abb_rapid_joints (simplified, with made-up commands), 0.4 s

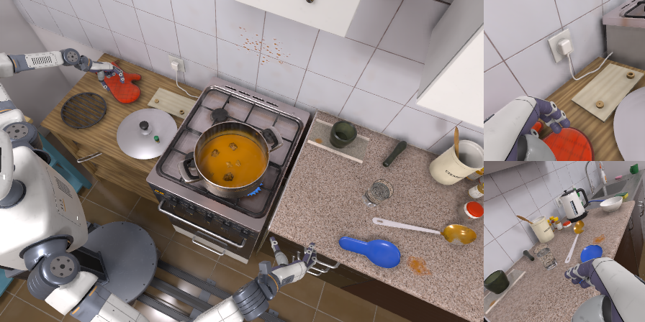R joints 44 54 -9 84 68 -59 60, 685 -435 402, 52 69 -50, 80 -60 0, 96, tips 15 -12 123, 21 106 124, 4 106 125, -13 107 122, -28 104 102. L joints 74 106 -101 90 131 -30 -21, 389 614 145, 9 -33 -94, -96 -27 0, 60, tips 15 -9 124, 24 -84 125, 6 -85 125, -10 -40 67, -21 -39 59. Torso joints 665. Base. Camera 427 -516 1326, 24 38 -89, 89 -46 5
T_ROB_R: MoveAbsJ [44.4,54.4,-8.7,84.4,67.7,-58.6,59.6], v10, fine, tool0;
T_ROB_R: g_MoveTo 96.0;
T_ROB_R: Set_thumb [15.1,-12.3,123.0];
T_ROB_R: Set_index [21.1,105.8,124.2];
T_ROB_R: Set_middle [4.2,105.8,125.3];
T_ROB_R: Set_ring [-12.5,106.7,121.6];
T_ROB_R: Set_little [-28.1,104.4,102.2];
T_ROB_L: MoveAbsJ [73.7,105.8,-100.7,89.7,130.8,-30.2,-21.1], v10, fine, tool0;
T_ROB_L: g_MoveTo 59.8;
T_ROB_L: Set_thumb [14.8,-9.4,124.3];
T_ROB_L: Set_index [23.9,-83.9,125.4];
T_ROB_L: Set_middle [6.3,-84.6,125.1];
T_ROB_L: Set_ring [-9.9,-40.0,66.6];
T_ROB_L: Set_little [-21.2,-39.2,59.3];
Set_torso [665.2];
Set_base [0.0,0.0,0.0];

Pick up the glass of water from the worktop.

T_ROB_R: MoveAbsJ [44.5,54.2,-8.8,83.4,68.1,-58.4,58.8], v10, fine, tool0;
T_ROB_R: Set_thumb [14.9,-12.0,123.1];
T_ROB_R: Set_index [21.1,105.6,124.3];
T_ROB_R: Set_middle [4.2,106.0,125.3];
T_ROB_R: Set_ring [-12.6,106.7,121.6];
T_ROB_L: MoveAbsJ [73.0,105.8,-99.9,90.4,129.6,-29.9,-19.7], v10, fine, tool0;
T_ROB_L: g_MoveTo 60.5;
T_ROB_L: Set_thumb [14.9,-9.1,124.3];
T_ROB_L: Set_index [23.9,-84.2,125.1];
T_ROB_L: Set_middle [6.3,-84.2,125.1];
T_ROB_L: Set_ring [-10.7,-40.0,66.1];
T_ROB_L: Set_little [-20.9,-39.2,59.3];
Set_base [8.1,-10.3,0.6];
